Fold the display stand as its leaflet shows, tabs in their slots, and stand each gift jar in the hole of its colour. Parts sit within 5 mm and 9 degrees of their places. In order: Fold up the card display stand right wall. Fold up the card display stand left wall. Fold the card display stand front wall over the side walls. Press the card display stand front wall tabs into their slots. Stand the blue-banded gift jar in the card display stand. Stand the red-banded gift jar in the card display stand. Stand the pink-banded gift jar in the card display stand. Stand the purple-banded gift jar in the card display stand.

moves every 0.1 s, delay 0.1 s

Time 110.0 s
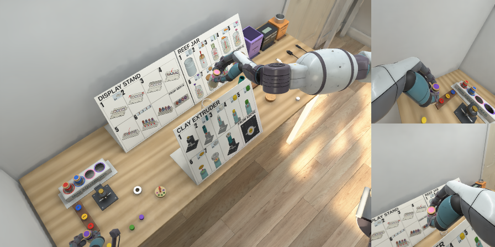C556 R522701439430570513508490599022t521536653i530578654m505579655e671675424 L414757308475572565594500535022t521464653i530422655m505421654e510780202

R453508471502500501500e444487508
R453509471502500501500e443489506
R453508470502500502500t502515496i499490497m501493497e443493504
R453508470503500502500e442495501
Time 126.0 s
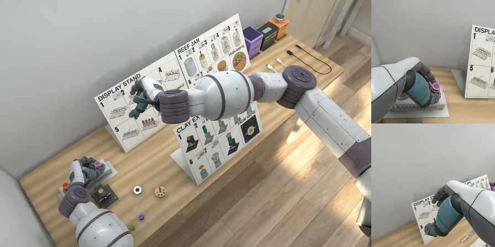C556 R452700407439579508502492600068t521514653i530602654m505602654e589689415 L402780385537576554579505439027t521467653i530419655m506420654e485740261

L498476497t500509500i500489500m500489501
L498476496t500510500i500489500m500489500e493495490
L499476496t500510500i499489500m500489500e492495489
L501474495t500510500i499490500m500490500e493496488
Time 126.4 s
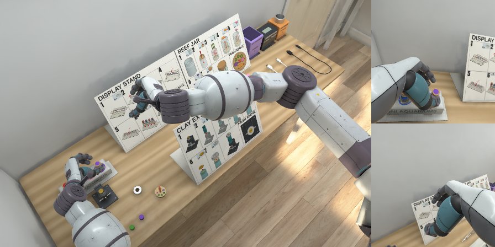C556 R452700407439579507502492600068t521514653i530602654m505602654e589689415 L402770384537576554579505439051t521478653i530406655m506406655e482738257

L507467493e495498483
L513463490i500497500
L517461487
L517463488
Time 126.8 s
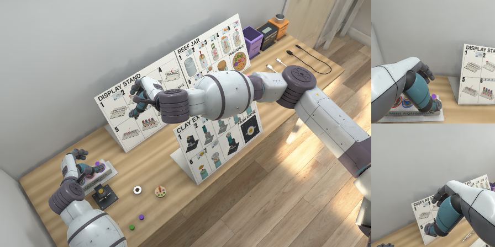C556 R452700407439579507502492600068t521514653i530602654m505602654e589689415 L405756380536576554579505439067t521486653i529398655m505398655e480738249

L511477492
hold
hold
hold
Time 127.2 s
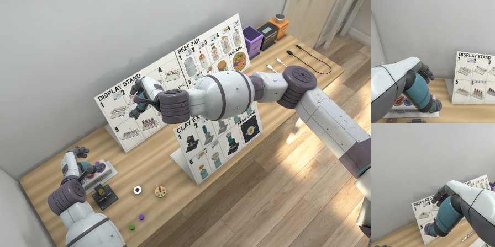C556 R452700407439579508502492600068t521514653i530602654m505602654e589689415 L409748377537576554579505439067t521486653i530398655m505398655e479738245

hold
hold
L501498500
L501498500
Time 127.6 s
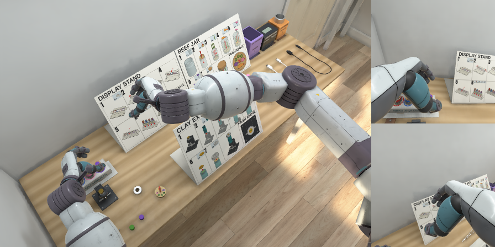C556 R452700407439579508502492600068t521514653i530602654m505602654e589689415 L409748377537576554579505439067t521486653i530398655m505398655e479738245

L500499500
hold
hold
hold
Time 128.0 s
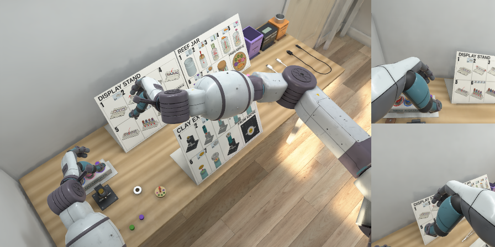C556 R452700407439579508502492600068t521514653i530602654m505602654e589689415 L409748377537576554579505439067t521486653i530398655m505398655e479738245

hold
hold
hold
hold
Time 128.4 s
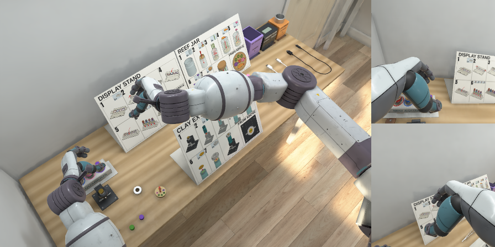C556 R452700407439579508502492600068t521514653i530602654m505602654e589689415 L409748377537576554579505439067t521486653i530398655m505398655e479738245

hold
hold
hold
hold
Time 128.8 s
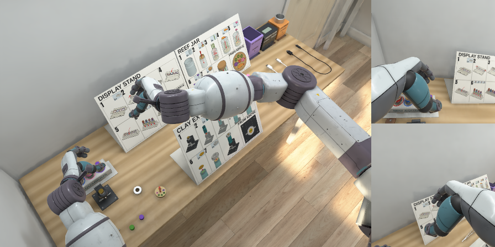C556 R452700407439579508502492600068t521514653i530602654m505602654e589689415 L409748377537576554579505439067t521486653i530398655m505398655e479738245

done
